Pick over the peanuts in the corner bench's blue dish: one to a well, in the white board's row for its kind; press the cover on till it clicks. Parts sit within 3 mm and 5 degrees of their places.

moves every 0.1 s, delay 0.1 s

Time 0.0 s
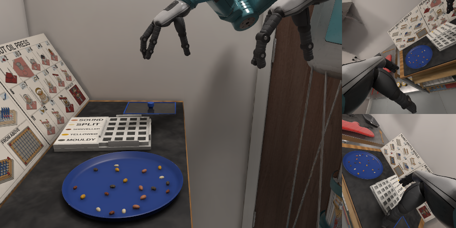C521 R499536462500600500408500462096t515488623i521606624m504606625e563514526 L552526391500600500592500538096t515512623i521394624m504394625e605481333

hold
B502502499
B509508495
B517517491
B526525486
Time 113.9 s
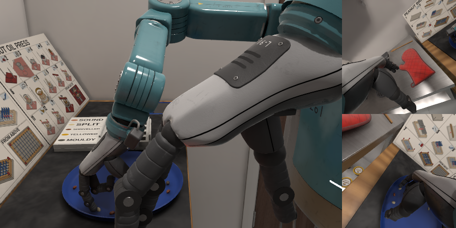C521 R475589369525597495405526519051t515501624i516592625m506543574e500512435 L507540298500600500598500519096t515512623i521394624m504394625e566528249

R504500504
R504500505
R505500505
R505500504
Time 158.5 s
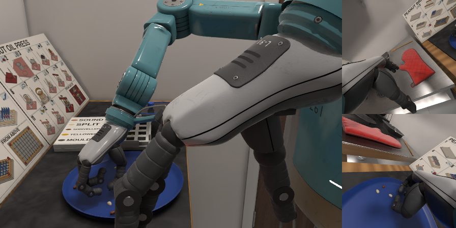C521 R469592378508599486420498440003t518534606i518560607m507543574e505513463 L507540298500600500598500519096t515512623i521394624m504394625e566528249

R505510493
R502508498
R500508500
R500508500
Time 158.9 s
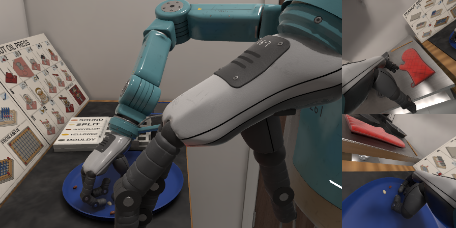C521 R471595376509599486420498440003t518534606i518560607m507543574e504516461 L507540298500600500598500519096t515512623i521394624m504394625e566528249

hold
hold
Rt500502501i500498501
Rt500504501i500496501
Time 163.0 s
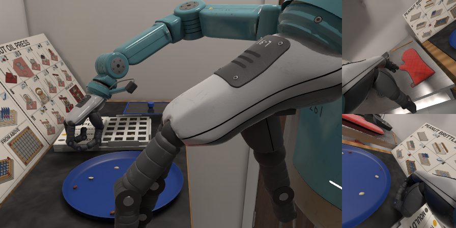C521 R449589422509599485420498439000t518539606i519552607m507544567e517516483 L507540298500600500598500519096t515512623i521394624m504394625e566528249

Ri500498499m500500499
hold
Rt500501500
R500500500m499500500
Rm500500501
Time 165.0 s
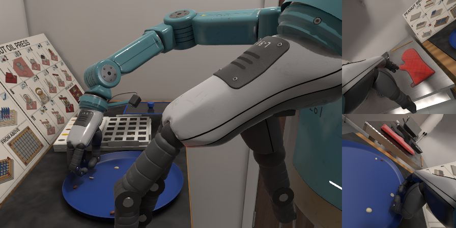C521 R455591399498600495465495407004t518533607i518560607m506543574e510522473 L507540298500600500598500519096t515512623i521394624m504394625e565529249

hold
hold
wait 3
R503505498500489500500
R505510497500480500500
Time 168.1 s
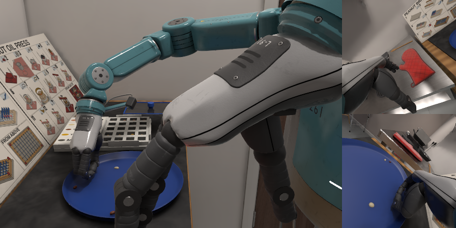C521 R456593399499600495483495402000t518538606i519552607m507544567e509527470 L507540298500600500598500519096t515512623i521394624m504394625e565528249

R500495500
hold
hold
R502496501
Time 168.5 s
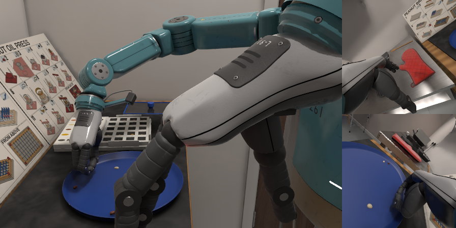C521 R456591399499600495483495402000t518538606i519552607m507544567e509526471 L507540298500600500598500519096t515512623i521394624m504394625e565528249

R506493504e502493506
R510493509e506492512
R514496513e510494517
R519498517e514496522
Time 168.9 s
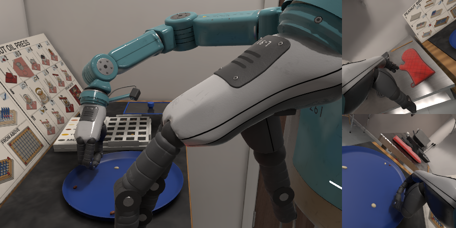C521 R459589401499600495483495402000t518538606i519552607m507544567e510523473 L507540298500600500598500519096t515512623i521394624m504394625e566528249

R524500521e518496526
R528500525e522496529
R531500528e526497530
R533500529e529497530
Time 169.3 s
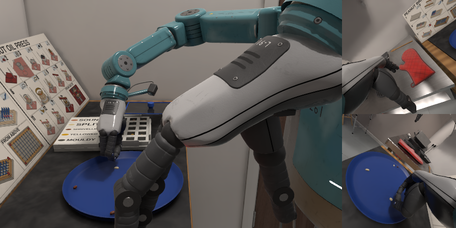C521 R470589410499600495483495402000t518538606i519552607m507544567e518522484 L507540298500600500598500519096t515512623i521394624m504394625e566528249

R533500529
R532500528
R532500529
R530500531
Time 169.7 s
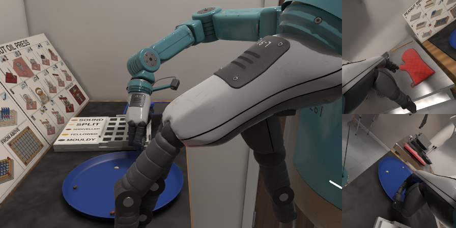C521 R484588422498600495483495402000t518538606i519552607m507544567e532521496 L507540298500600500598500519096t515512623i521394624m504394625e566528249

R525500534
R516500538
R507501541
R500500543
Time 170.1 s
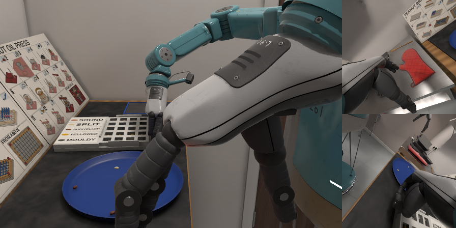C521 R493588438499600495483495402000t518538606i519552607m507544567e547520505 L507540298500600500598500519096t515512623i521394624m504394625e566528249

R498500543
R498500543
R496501543
R489500539
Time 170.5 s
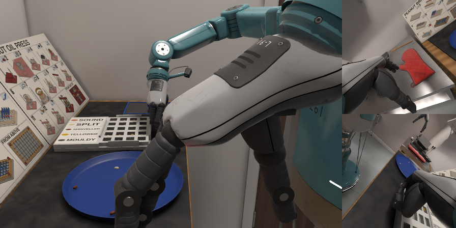C521 R493588456499600495483495402000t518538606i519552607m507544567e556519508 L507540298500600500598500519096t515512623i521394624m504394625e566528249

R480500532
R469501519
R460501506
R456500499e459502483
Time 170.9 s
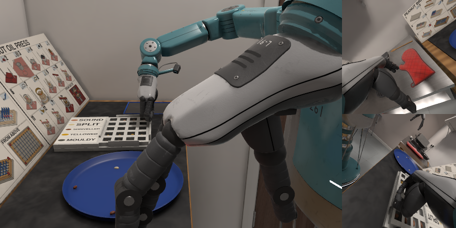C521 R483589467499600495483494402000t518538606i519552607m507544567e552519507 L507540298500600500598500519096t515512623i521394624m504394625e566528249

R457500497500500500500
R460499498t501503498i500499500
R466501498
R471500498
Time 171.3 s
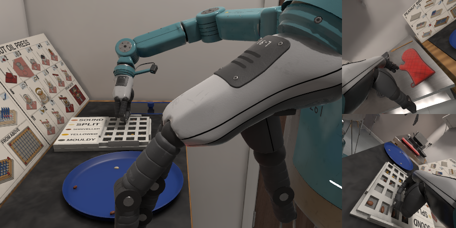C521 R466589467500600494484494402000t518538606i519552607m507544567e535521499 L507540298500600500598500519096t515512623i521394624m504394625e566528249

R477500499
R485501499
R490502500
R495501500
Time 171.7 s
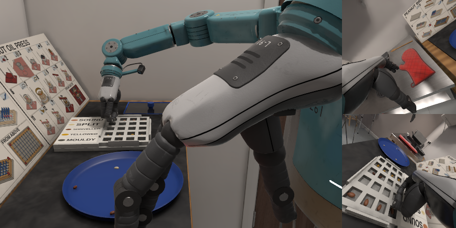C521 R457589466500600494484494402000t518538606i519552607m507544567e526523491 L507540298500600500598500519096t515512623i521394624m504394625e566528249

hold
hold
hold
R500505501
R500508501t501502499i500499500
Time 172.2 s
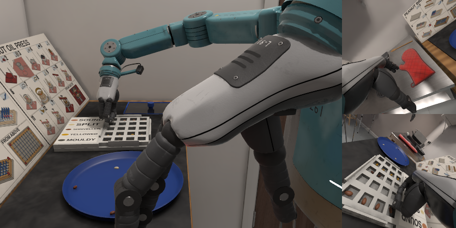C521 R456589466499600494484494402000t518538606i519552607m507544567e525523490 L507540298500600500598500519096t515512623i521394624m504394625e566528249

R500507500t500501500
Rt500499500i500501500
Rt500499500
Rt500498500i500502500
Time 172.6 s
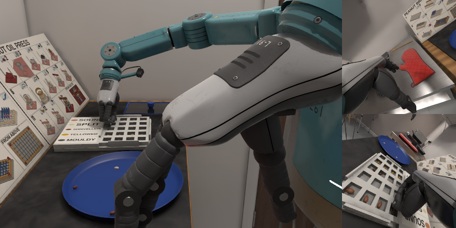C521 R456591466499600494483494402000t518538606i519552608m507544567e524524490 L507540298500600500598500519096t515512623i521394624m504394625e566528249

Rt500497500i500503500
Rt500495500i499506500m500500501
Ri499506500m500500502
hold
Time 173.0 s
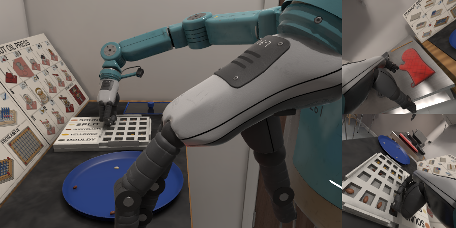C521 R456591466499600494483494402000t518535606i519556607m507544567e524524490 L507540298500600500598500519096t515512623i521394624m504394625e566528249

Rm500500502
R500499500m500500502
R500494500t499499500m500500502
R500489499m500500502
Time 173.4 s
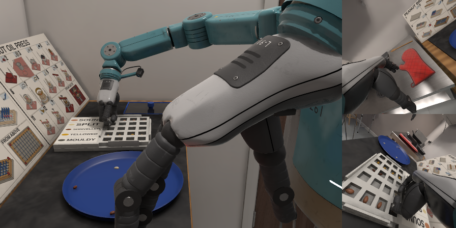C521 R456591466499600494484494402005t518532606i518560608m507544570e524524490 L507540298500600500598500519096t515512623i521394624m504394625e566528249

R501486492501500499500t500501500m500500502
R503487482m500500502e501489503
R506490465500499497500m500500502
R509493451500498495500
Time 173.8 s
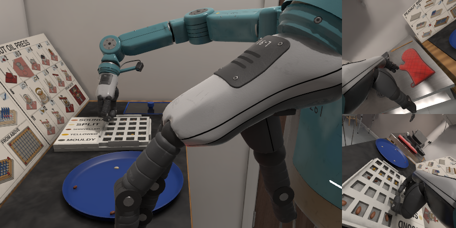C521 R457586461500600495484496401005t518533606i518560608m507544572e525521491 L507540298500600500598500519096t515512623i521394624m504394625e566528249

R510496444500498495500m500500502
R510497444500499495500e489496490
R510499444500499495500e486495486
R510501444500499495500e484496483
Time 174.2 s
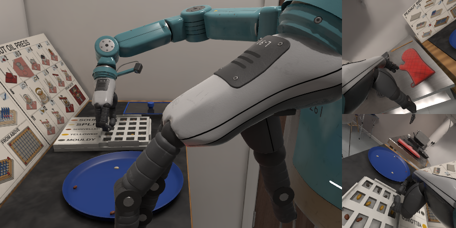C521 R461584438508600496486497401004t518533606i518560608m507544574e522519489 L507540298500600500598500519096t515512623i521394624m504394625e566528249

R510504444500499496500e484499481
R509507447500499496500e483501478
R507515459499499496500e485506479
R505522474
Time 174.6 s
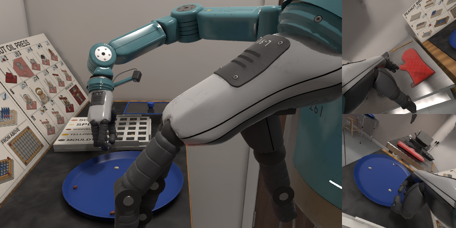C521 R465586415515599497487498401004t518533606i518560608m507544574e515518480 L507540298500600500598500519096t515512623i521394624m504394625e566528249

R502516488
R501506496500499500500
hold
R500500500500500500500
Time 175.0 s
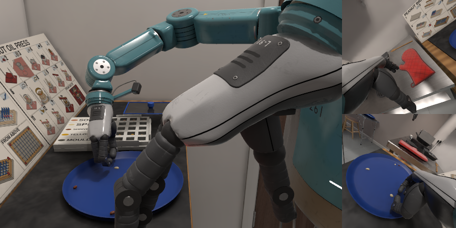C521 R466592410516599496488498401004t518533606i518560608m507544574e512521476 L507540298500600500598500519096t515512623i521394624m504394625e566528249

hold
hold
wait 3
R507504499
R512508498
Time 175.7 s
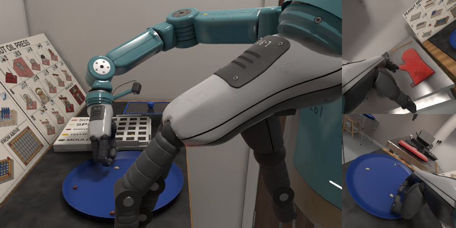C521 R466592410516599496488498401004t518533606i518560608m507544574e512521476 L507540298500600500598500519096t515512623i521394624m504394625e566528249

R510509499
R504508500
R501509500500499500500
R500508500
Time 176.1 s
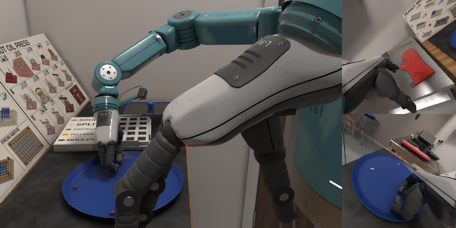C521 R470595410516599496488498401004t518533606i518560608m507544574e513522477 L507540298500600500598500519096t515512623i521394624m504394625e566528249

R500505500
R500503500
Rt499500501
Rt499502501i500498500
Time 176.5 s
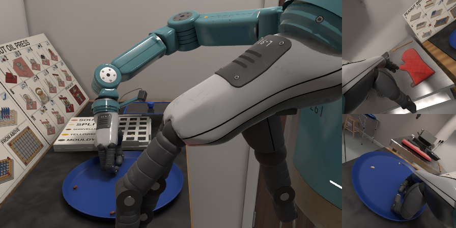C521 R470596409516599496488498401004t518533605i518560607m507544574e513523477 L507540298500600500598500519096t515512623i521394624m504394625e566528249

Rt499504501i500496501
hold
Rt500503501i501495501
Ri501495500
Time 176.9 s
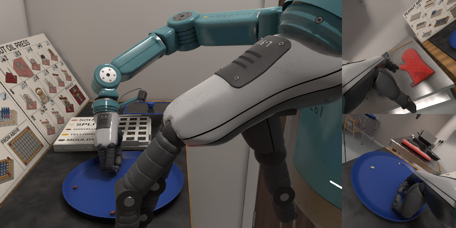C521 R469596409516599496488498401000t518537606i518557608m507544574e513523477 L507540298500600500598500519096t515512623i521394624m504394625e566528249

Ri501495500
Rt500498500i500499499
Rt500500499i500498498m500499497
Rm500500497
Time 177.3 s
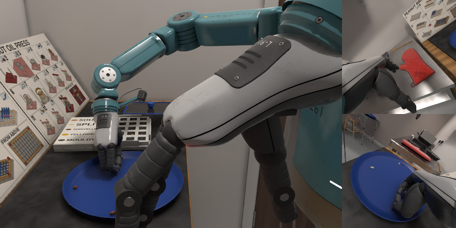C521 R469596409516599496488498401000t518537606i519554608m507544574e513523477 L507540298500600500598500519096t515512623i521394624m504394625e566528249

Rt500502499i500497499m500500497
Rt500502500m500500497
R500500501
R500498501m500500497
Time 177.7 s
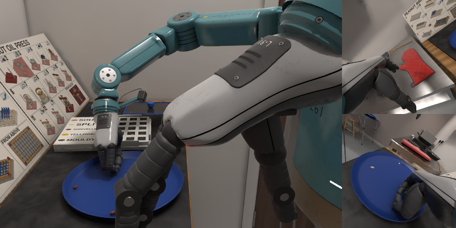C521 R469596409516599496488498401000t518537606i519554608m507544570e513524477 L507540298500600500598500519096t515512623i521394624m504394625e566528249

R500496501
R500494500m500500498
R500492500
R500492500
